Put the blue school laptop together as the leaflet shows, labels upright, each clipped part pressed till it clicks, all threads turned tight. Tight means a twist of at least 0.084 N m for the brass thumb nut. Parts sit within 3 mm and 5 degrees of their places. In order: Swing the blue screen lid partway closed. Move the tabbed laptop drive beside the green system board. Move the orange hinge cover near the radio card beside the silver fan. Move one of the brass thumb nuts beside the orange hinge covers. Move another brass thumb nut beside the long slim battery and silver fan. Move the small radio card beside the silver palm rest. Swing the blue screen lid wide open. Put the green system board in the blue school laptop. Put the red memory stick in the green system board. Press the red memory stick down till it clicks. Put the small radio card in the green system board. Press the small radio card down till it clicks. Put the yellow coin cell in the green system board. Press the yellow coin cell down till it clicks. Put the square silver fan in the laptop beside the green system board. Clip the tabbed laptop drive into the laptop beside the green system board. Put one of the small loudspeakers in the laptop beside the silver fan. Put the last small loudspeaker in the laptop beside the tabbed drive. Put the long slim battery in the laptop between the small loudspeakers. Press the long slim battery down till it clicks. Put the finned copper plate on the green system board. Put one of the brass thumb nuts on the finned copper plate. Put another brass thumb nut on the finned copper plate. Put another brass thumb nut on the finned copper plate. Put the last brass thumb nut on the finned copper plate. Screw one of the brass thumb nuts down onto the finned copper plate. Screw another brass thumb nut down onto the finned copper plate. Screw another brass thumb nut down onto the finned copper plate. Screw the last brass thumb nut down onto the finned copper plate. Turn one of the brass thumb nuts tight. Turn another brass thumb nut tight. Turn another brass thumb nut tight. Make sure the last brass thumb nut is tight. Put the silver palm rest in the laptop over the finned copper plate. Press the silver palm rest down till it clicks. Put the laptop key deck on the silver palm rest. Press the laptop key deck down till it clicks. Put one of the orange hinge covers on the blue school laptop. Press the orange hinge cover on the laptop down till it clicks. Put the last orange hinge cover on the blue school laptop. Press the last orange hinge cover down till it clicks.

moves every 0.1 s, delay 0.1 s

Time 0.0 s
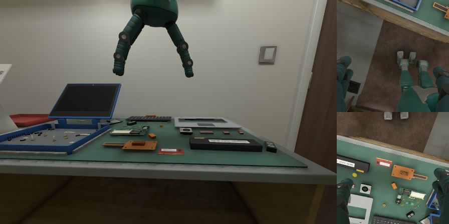C510 R494487308501600500404501473126t500425646i512574647m488574647e568440311 L426474274500600500596500527126t500575645i512426647m488426647e376429220

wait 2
L502501499500501498500
L505502498499501496500
L508502497499502494500
L512502496499503491500
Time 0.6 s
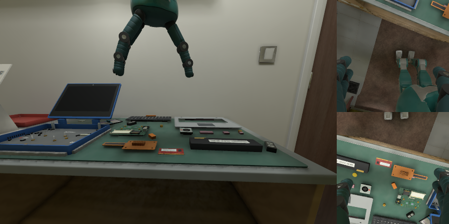C510 R494487308501600500404501473126t500425646i512574647m488574647e568440310 L427474273504600499597496526126t500575645i512426647m488426647e376430219

L516503495498503488500
L519502494498504486500
L521500493498504483500
L523498493498504481500
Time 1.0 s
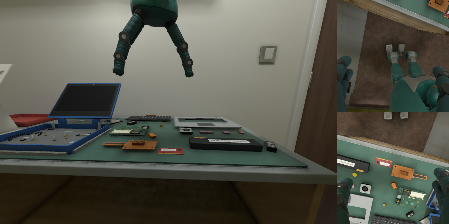C510 R494487308501600500404501473126t500425646i512574647m488574647e568440310 L435475271523597496595478520126t500575645i512426647m488426647e374433217

L525495493499503478500
L527491493500502476500
L527486494500501475500e493513489
L527481496501500473500e493514488
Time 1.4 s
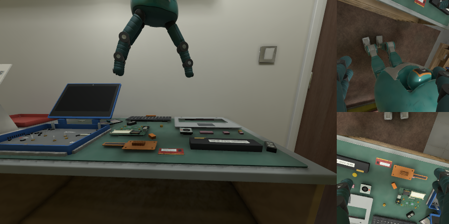C510 R494487308501600500404501473126t500425646i512574647m488574647e568440310 L447472268554584494584448517126t500575645i512426647m488426647e371437213

L525476499501497471500e494512485
L521470502502494471500e495511483
L516466506503492471500
L510464512503489471500
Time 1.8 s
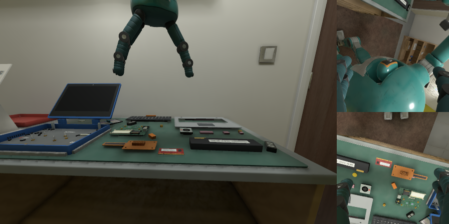C510 R494487308501600500404501473126t500425646i512574647m488574647e568440310 L458459268584555501554418519126t500575645i512426647m488426647e369442206

L503463517503485472500
L495463521503482473500
L486465526502479475500
L478470530500476477500
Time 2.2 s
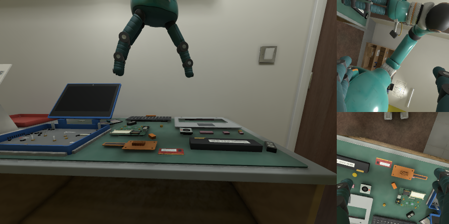C510 R494487308501600500404501473126t500425646i512574647m488574647e568440310 L459444275596521521516404521126t500575645i512426647m488426647e369444198

L471476533499473480500e504499475
L463484534497470483500e507494475
L455494536493467486500e509491475
L451504534489467489500e509490478
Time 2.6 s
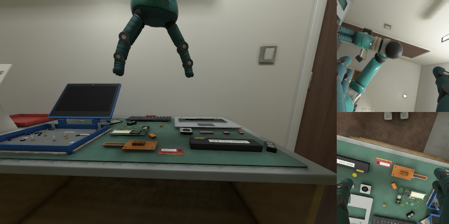C510 R494487308501600500404501473126t500425646i512574647m488574647e568440310 L446433290582494557478405521126t500575645i512426647m488426647e371444188

L449514530485467491500e509489482
L448524525481468492500e509488486
L450530520479470492500e507489492
L455533514477472490500e504493499
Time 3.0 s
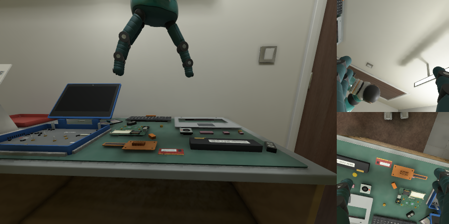C510 R494487308501600500404501473126t500425646i512574647m488574647e568440311 L420440305539504592452416524126t500575645i512426647m488426647e375438180

L462534508475474488500e501496504
L468533503476477486500e498500508
L474531499477479484500
L480529495478479484500
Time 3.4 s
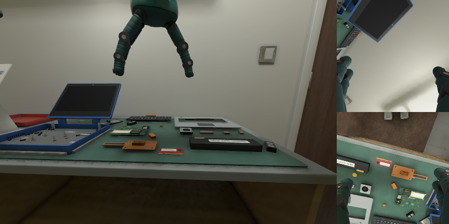C510 R494487308501600500404501473126t500425646i512574647m488574647e568440311 L403456308508534594427438529126t500575645i512426647m488426647e375437183

L486527492478480483500
L490525489479481483500
L493523486480482484500
L496521483480483486500
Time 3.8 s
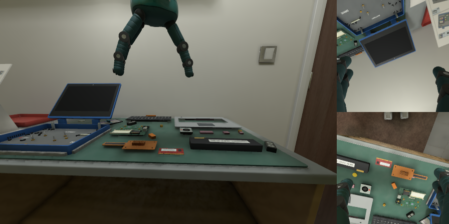C510 R494487308501600500404501473126t500425646i512574647m488574647e568440310 L398468303495561579407468519126t500575645i512426647m488426647e372440189

L499519480480484487500
L501517478481485488500
L503514477481486490500
L504512476482488491500
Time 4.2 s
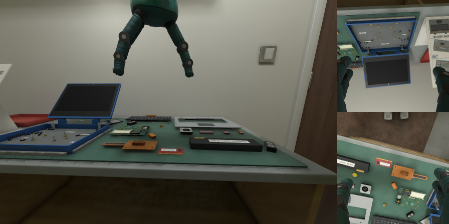C510 R494487308501600500404501473126t500425646i512574647m488574647e568440310 L397476294493582556400491502126t500575645i512426647m488426647e369445196

L503510476482489492500
L503507475483491494500e496511514
L504505476484492495500
L503504477485493496500
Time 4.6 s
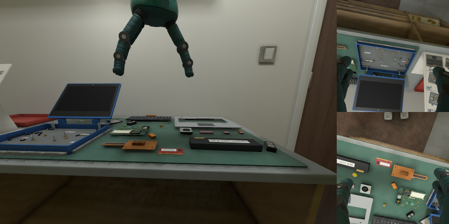C510 R494487308501600500404501473126t500425646i512574647m488574647e568440311 L399480282497594533401501487126t500575645i512426647m488426647e368448201

L502501479487494497500
L501500481488495498500e498508511
L501499483489496499500e497510511
L500500485490497499500e498508509
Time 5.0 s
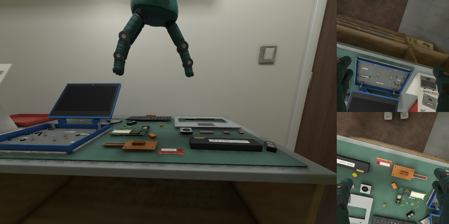C510 R494487308501600500404501473126t500425646i512574647m488574647e568440311 L401481273499599514402502478126t500575645i512426647m488426647e367451205

L500499487492497499500e499505506
L500499489494498499500e499505504
L500499492495499500500e499504504
L499499495496499500500e500501504
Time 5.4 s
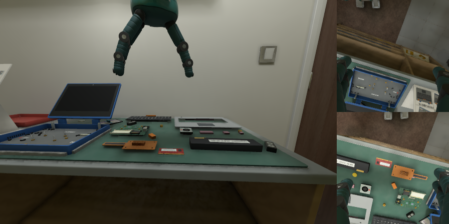C510 R494487308501600500404501473126t500425646i512574647m488574647e568440311 L401481267500600503403501475126t500575645i512426647m488426647e366453207

L500499497e500501502
hold
hold
hold
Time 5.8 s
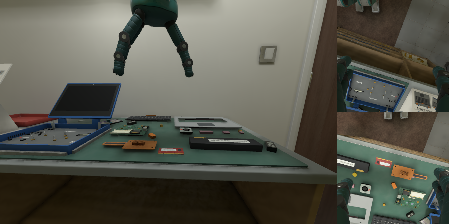C510 R494487308501600500404501473126t500425646i512574647m488574647e568440311 L401480266500600500403500474126t500575645i512426647m488426647e366453207

B501501500
B503504500
B506507501
B509512501
B512516502
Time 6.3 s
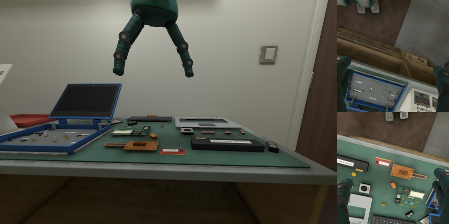C510 R494487308500600500404501473126t500425646i512574647m488574647e568440311 L401480266500600500403500474126t500575645i512426647m488426647e366453207

B514519502
B517522502
B520526502
B522529503
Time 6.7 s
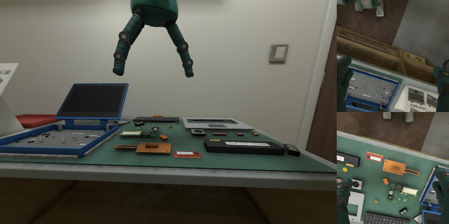C510 R494487308500600500404501473126t500425646i512574647m488574647e566440311 L401480266500600500403500474126t500575645i512426647m488426647e364453208

L498501501 B524531503
B525533504
B526535504
B528536504
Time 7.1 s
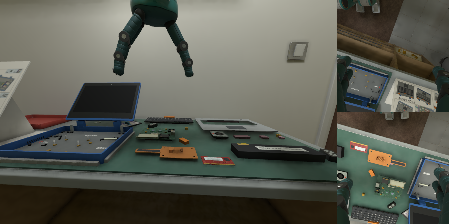C510 R494487308501600500404501473126t500425646i512574647m488574647e565440311 L401480266500600500403500474126t500575645i512426647m488426647e364453208

B529537503
B529538503
B529538504
B528538504
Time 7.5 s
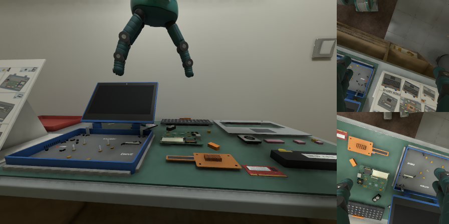C510 R494487308501600500404501473126t500425646i512574647m488574647e565440312 L401480266500600500403500474126t500575645i512426647m488426647e364453208

B528537504
B527536503
B526534503
B524532503
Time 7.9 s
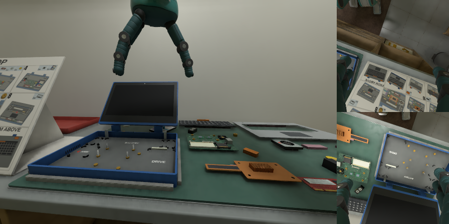C510 R494487308501600500404501473126t500425646i512574647m488574647e566440311 L401480266500600500403500474126t500575645i512426647m488426647e364453208

B523530503
B521527503
B518524503
B515520502
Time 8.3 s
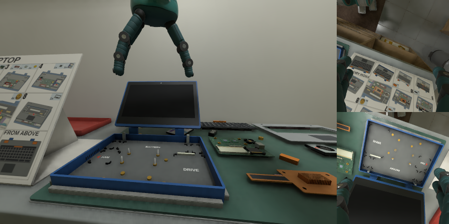C510 R494487308501600500404501473126t500425646i512574647m488574647e567440311 L401480266500600500403500474126t500575645i512426647m488426647e365453207

B513517502
B510514501
B508510501
B505505501
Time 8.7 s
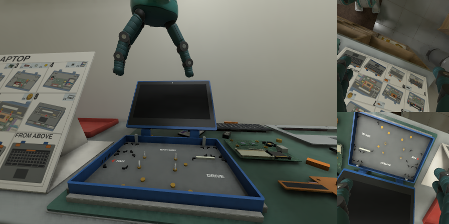C510 R494487308501600500404501473126t500425646i512574647m488574647e568440311 L401480266500600500403500474126t500575645i512426647m488426647e366453207

hold
hold
hold
hold
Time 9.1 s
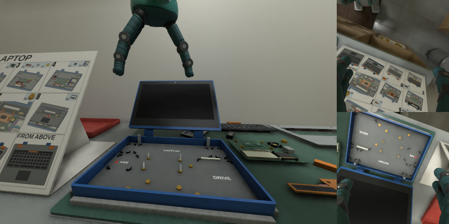C510 R494487308501600500404501473126t500425646i512574647m488574647e568440311 L401480266500600500403500474126t500575645i512426647m488426647e366453207

hold
hold
hold
hold
hold
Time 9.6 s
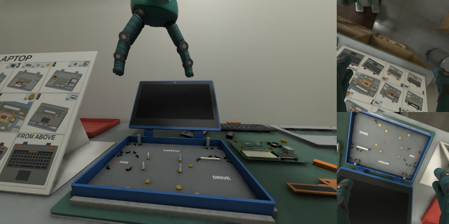C510 R494487308501600500404501473126t500425646i512574647m488574647e568440311 L401480266500600500403500474126t500575645i512426647m488426647e366453207

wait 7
R501492503500503500500t500506500i500494500m500494500
R502486507500508500500t500512500i500488500m500488500
R505487517500520500500t500511500i500489500m500489500
R509492527500531500500t500509499i500490499m500490499
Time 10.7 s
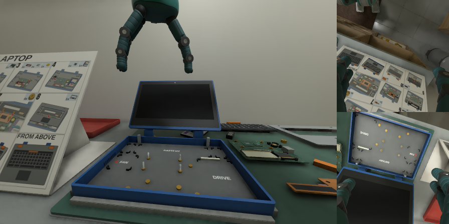C510 R495483310501600500402501483114t500434646i512565647m488565647e568439310 L401480266500600500403500474126t500575645i512426647m488426647e366453207

R511495532500537500500t500507500i500489500m500489500
R511496534500539500500t500506500i500489500m500489500e505495497
R511496534501539500500t500506500i500488500m500488500e505495497
R511497534501539500500t500507499i500489497m500489497e502496498
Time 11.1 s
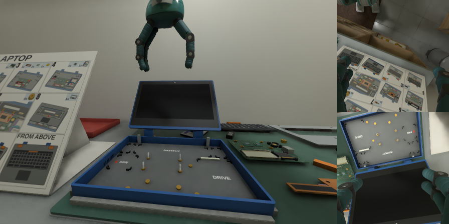C510 R499481325500600499408501538092t500443646i512552647m488552647e571437309 L401480266500600500403500474126t500575645i512426647m488426647e366453207

R511500534500540500500t500507500i500489493m500489493
R511502534500540500500t500508500i500487487m500487487
R511502534501539500500t500509498i500489487m500489487
R511504534501539500500t500509494i500496493m500496493
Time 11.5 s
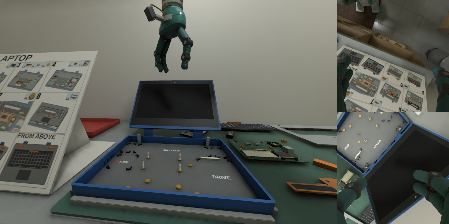C510 R504481340500600499446501584067t500452646i512535637m488535637e570437309 L401480266500600500403500474126t500575645i512426647m488426647e366453207

R511505532501538500500t500509491i500498496m500498496e494500501
R510505529500534500500t500510487i500499498m500499498
R507503522500526500500t500509494i500499499m500499499
R505503515501517500500t500503502i500497499m500497499
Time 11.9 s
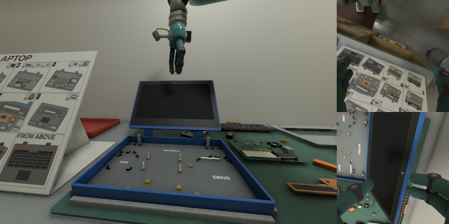C510 R508483353500600499497501600049t500465634i512531631m488531631e566438310 L401480266500600500403500474126t500575645i512426647m488426647e366453207

R502501507501508500500t500498502i500500499m500500499
Rt500501495
Rt500500498i500499500m500499500
R500500500500500500500t500500498i500500501m500500501
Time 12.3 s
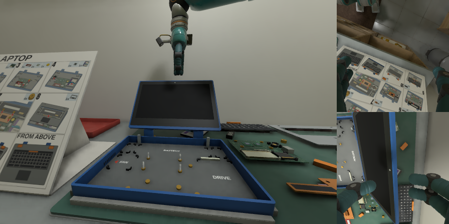C510 R509483356500600500509500600047t500467633i512531630m488531630e566438310 L401480266500600500403500474126t500575645i512426647m488426647e366453207

Rt500500499i500499500m500499500
R500501500t500504496i500496500m500496500
R498506500t500512497i500490500m500490500
R496511500i500495500m500495500
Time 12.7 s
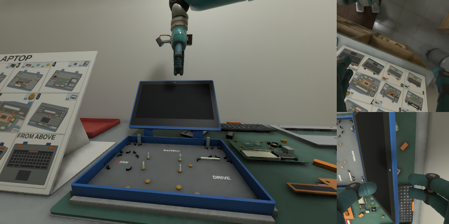C510 R508484356500600500509500600039t500471630i512527631m488527631e566439310 L401480266500600500403500474126t500575645i512426647m488426647e366453207

R494516500t500505500i500495500m500495500
R494518500500500499500t500501500i500496500m500496500
R495516500
R496513500t500502500i500498500m500498500
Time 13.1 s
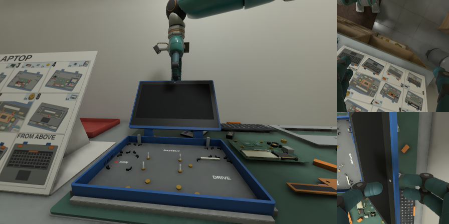C510 R506491356501600499509500600027t500477630i512521631m488521631e565442311 L401480266500600500403500474126t500575645i512426647m488426647e366453207

Rt500500499
R499502500t500502498i500497499m500497499
Rt500500499i500499500m500499500
Rt500502499i500498499m500498499
R500499499t500501501i500501500m500501500
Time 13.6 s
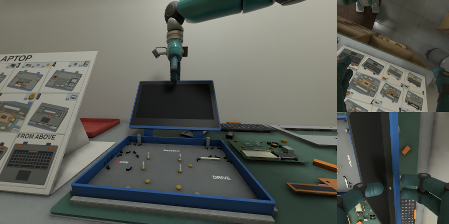C510 R505493356501600500509500600024t500478628i512519630m488519630e564443312 L401480266500600500403500474126t500575645i512426647m488426647e366453207

R499495492500501500500
R498490484e506489496
R497485475
R496482466i500499500
